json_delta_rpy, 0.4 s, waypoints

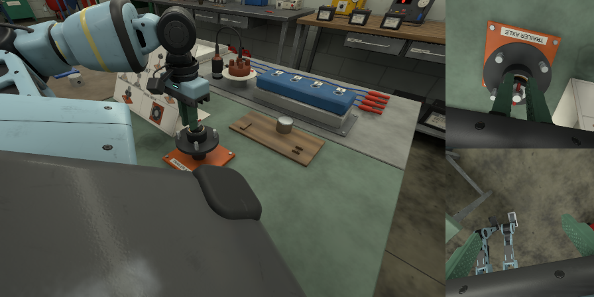R 444 -297 315, 0 0 -100, 0 -100 0, 110. L 252 503 143, 0 0 -100, -43 90 0, 18. Base. Head 67 42. Camera 166 77 437, 29 69 -67, 92 -39 0

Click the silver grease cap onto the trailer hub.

{"left": {"position": {"x": 17.7, "y": 1.1, "z": 26.3}, "rotation": {"roll": 0.0, "pitch": -0.1, "yaw": 0.8}}, "base": {"forward": -0.2, "left": -0.2, "turn_left": 0.0}}
